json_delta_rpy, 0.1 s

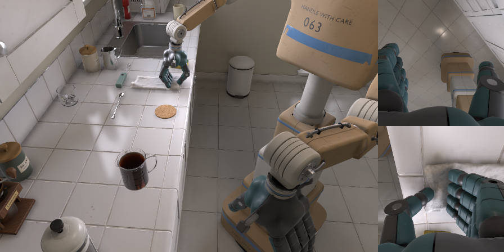R 266 -618 29, 5 -6 -100, 73 -68 7, 27, tips 0 -28 180, 43 25 183, 14 25 183, -14 25 183, -43 25 183. L 653 240 181, 0 0 -100, 0 -100 0, 156, tips 0 97 180, 43 -93 183, 14 -93 183, -14 -93 183, -43 -93 183. Camera 999 372 817, -48 -57 -67, -76 65 0

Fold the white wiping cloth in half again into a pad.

{"right": {"position": {"x": 0.2, "y": -1.4, "z": 0.1}, "rotation": {"roll": -0.5, "pitch": -0.5, "yaw": 0.0}, "grip": 0.14}}
